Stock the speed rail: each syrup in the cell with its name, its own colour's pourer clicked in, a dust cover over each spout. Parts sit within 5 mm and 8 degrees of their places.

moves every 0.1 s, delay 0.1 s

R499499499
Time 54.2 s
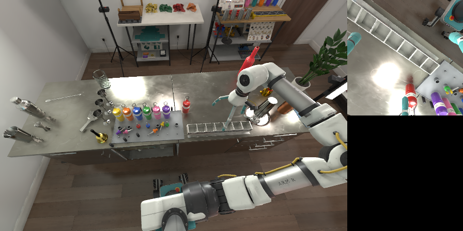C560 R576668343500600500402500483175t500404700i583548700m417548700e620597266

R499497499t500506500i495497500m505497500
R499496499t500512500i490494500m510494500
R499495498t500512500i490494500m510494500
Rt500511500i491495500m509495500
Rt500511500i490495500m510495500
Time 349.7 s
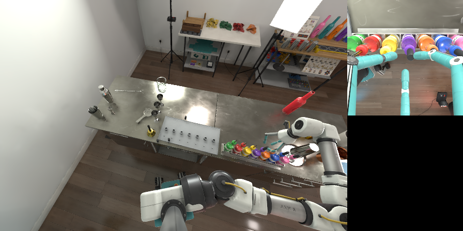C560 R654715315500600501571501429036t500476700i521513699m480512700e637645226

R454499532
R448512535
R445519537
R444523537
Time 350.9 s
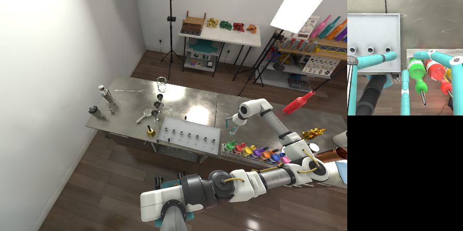C560 R603732350500600500571500429036t500476700i521513699m479512700e640654267

R445524536
R445525536
R444525535
R444525535e472517554
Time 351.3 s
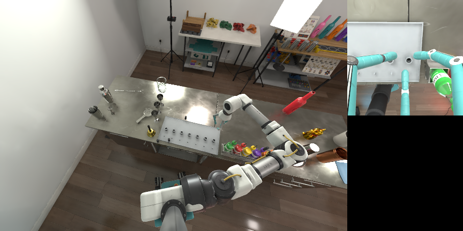C560 R585741363500600500571500429036t500476700i521513699m479512700e635660286

R445524535
R445524536
R445524536
R445525535
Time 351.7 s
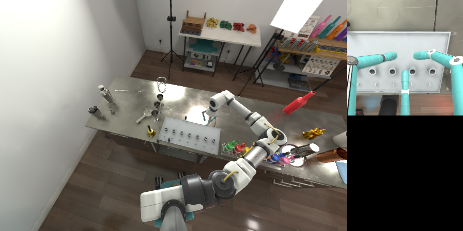C560 R567749375500600500571500429036t500476700i521512699m479512700e625666305

R445524535
R445524535
R445524535
R446524535
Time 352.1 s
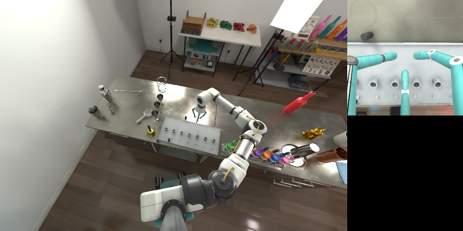C560 R549758387500600500571500429036t500476700i521512699m479512700e610672320

R448523534
R455520529
R464515521
R478509512501500500500
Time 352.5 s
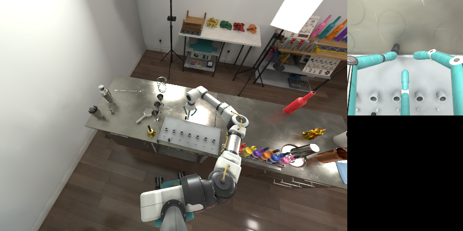C560 R533766398500600500571499429036t500476700i521512699m479512700e593678331

hold
hold
hold
hold
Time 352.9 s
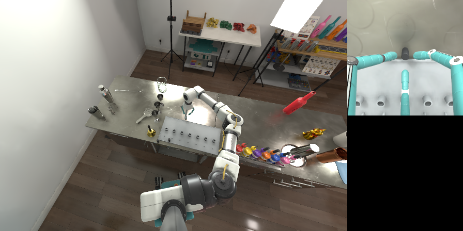C560 R530768401500600500571500429036t500476700i521512699m479512700e587679334

hold
hold
R500498498
hold
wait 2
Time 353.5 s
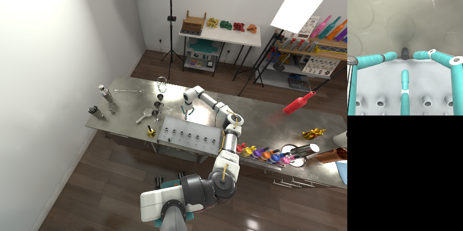C560 R530768401500600500571500429036t500476700i521512699m479512700e587679334

hold
R499508498
R499517498
R499525498499501500500
R499525499
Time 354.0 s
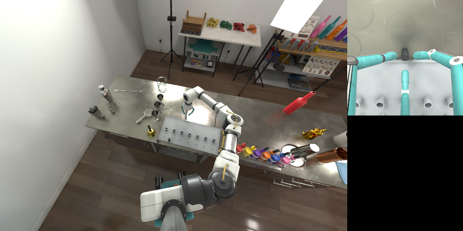C560 R530770401500600500571500429036t500476700i521512699m479512700e587680334

R499523499
R499518498
R499510499
hold
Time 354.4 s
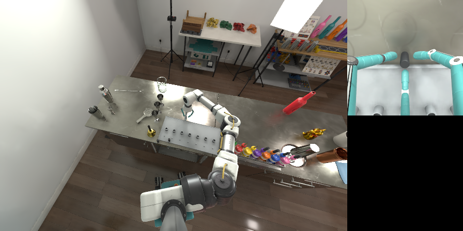C560 R530779401500600499570499429036t500476700i521512699m479512700e584684334

R499500499
R499499498
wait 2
Rt500505500i496498500m504497500
hold
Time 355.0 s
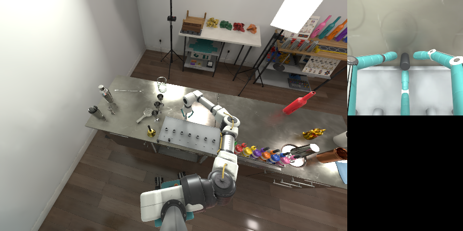C560 R530780401500600499570500429036t500476700i521512699m479512700e584685334

Rt500505500i496498500m505497500
Rt500505500i496498500m505498500
Rt500505500i496498500m505498500
Rt500505500i496497500m505497500
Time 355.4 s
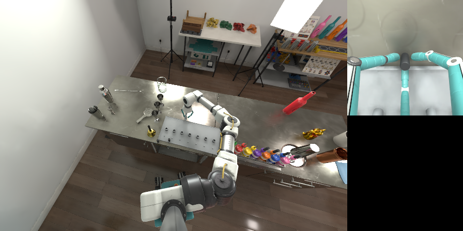C560 R530780401500600499570500429024t500482700i517510699m484509700e584685334

Rt500505500i497497500m504497500
Rt500505500i496498500m504497500
Rt500502500i499500500m502499500
Rt500505498i494496498m507496497
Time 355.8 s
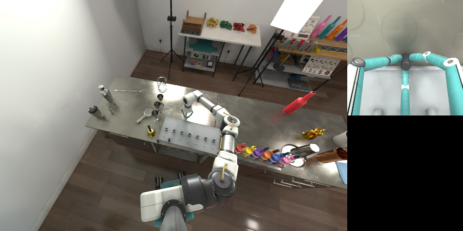C560 R530780401500600499570500429015t500487700i513508700m489507700e584685334

Rt500509496i489493495m512493494
Rt500511495i485491494m515491493
R500493498t500510496m513492495
R502482496m512493495
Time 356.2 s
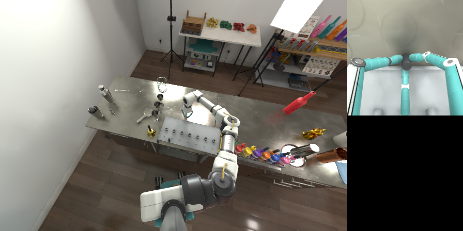C560 R530780401500600499570500429012t500489699i513507699m491506699e584685334

R509471491
R519466484
R531466476
R540468469
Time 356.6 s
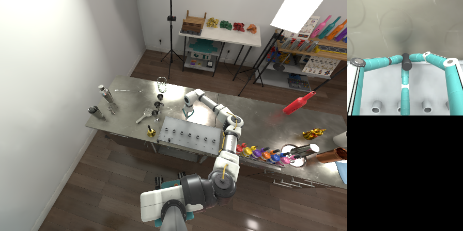C560 R533773398500600500570500429012t500489699i513507699m490506699e590681332

R546470464500500500500
R549470461
R549470460
R549470460
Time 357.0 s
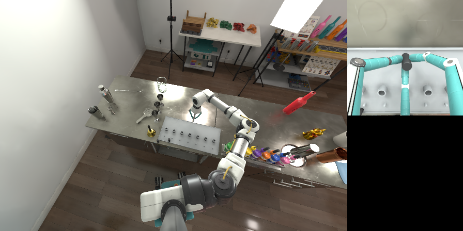C560 R547763388500600501570500429012t500489699i513507699m490506699e607676323

R549470461
R549470461t500509497i485491494m513494495
R549470461
R549470461
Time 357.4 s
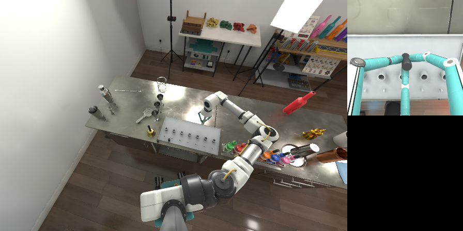C560 R563753375500600501570501429012t500489699i513507699m491506699e622669308

R549470461
R549470461
R549470461
R549470461
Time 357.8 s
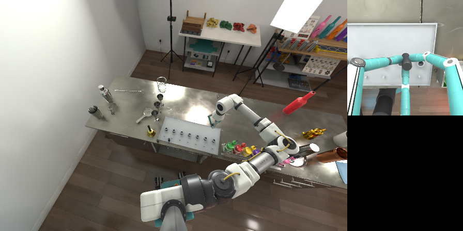C560 R580743363500600501570500429012t500489699i513507699m491506699e633662291

R548470461
R549470461
R549470461500499500500
R549470461e508484442
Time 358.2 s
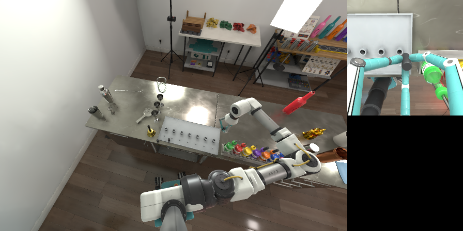C560 R597734350500600500570500429012t500489699i513507699m491506699e639655272

R549470461
R548470461
R549470461
R549470461
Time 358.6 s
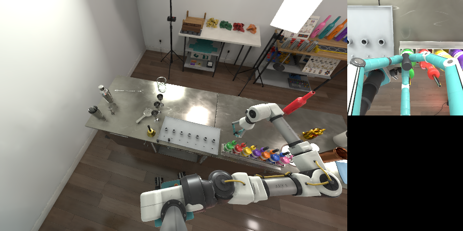C560 R614724338500600501571501429012t500489699i513507699m491506699e641650252

R548470461i485492493e495492453
R548471461e494495457
R543475465
R537483470
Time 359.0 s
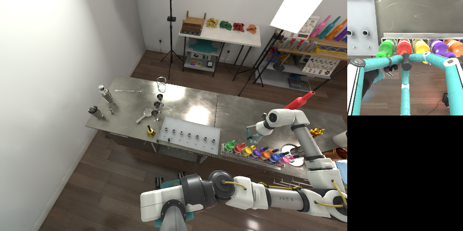C560 R630715325500600501571501429012t500489699i513507699m491506699e640647236

R526494478
R516507487
R508512493
hold
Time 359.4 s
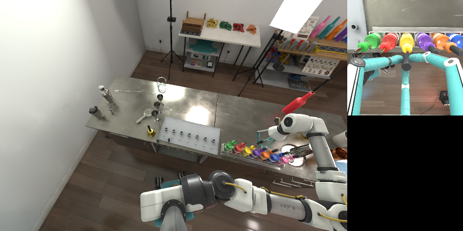C560 R641712317499600501571501429012t500489699i513507699m491506699e638646227

hold
R499500500
Rt501508497i484493494
hold
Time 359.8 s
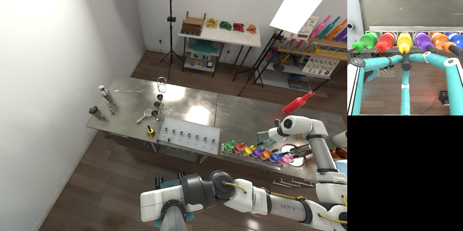C560 R642715316500600500571501429012t500489699i513507699m491506699e638646226

hold
hold
R498499501
hold
R498499501
